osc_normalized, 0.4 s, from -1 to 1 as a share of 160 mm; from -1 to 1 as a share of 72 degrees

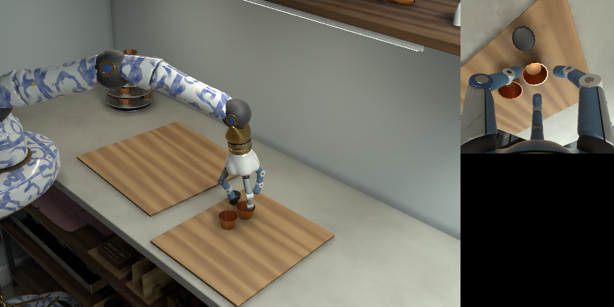R 480 -523 73, 13 -8 -99, 44 -89 13, 61, tips 0 -38 146, 33 19 147, -33 19 146. Base. Camera -437 -1337 917, 62 60 -50, 71 -71 4

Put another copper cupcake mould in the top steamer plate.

[-0.006, -0.005, -0.011, 0.000, 0.000, 0.000, 0.14, 0.000, 0.000, 0.000, 0.000, 0.000, 0.000, 0.000, 0.000, 0.000, 0.000, 0.000, 0.000]
